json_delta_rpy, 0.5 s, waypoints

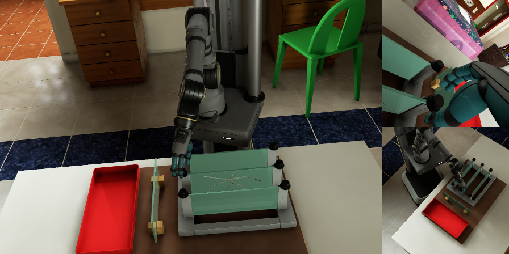R 557 95 140, 9 -3 -100, 99 -5 9, 47, tips 13 9 105, 20 67 106, 5 69 105. Base. Camera 1309 467 937, -72 -32 -61, -34 94 -9

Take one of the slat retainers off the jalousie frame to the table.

{"arm": {"position": {"x": -0.4, "y": 0.4, "z": -7.6}, "rotation": {"roll": 0.1, "pitch": 0.0, "yaw": 0.0}, "grip": 0.31, "thumb": {"thumb_x": 0.0, "thumb_y": 12.1, "thumb_z": 0.0}, "index": {"index_x": 0.0, "index_y": -11.2, "index_z": 0.0}, "middle": {"middle_x": 0.0, "middle_y": -11.0, "middle_z": 0.0}}, "base": {"forward": 0.1, "left": 0.0, "turn_left": 0.0}}
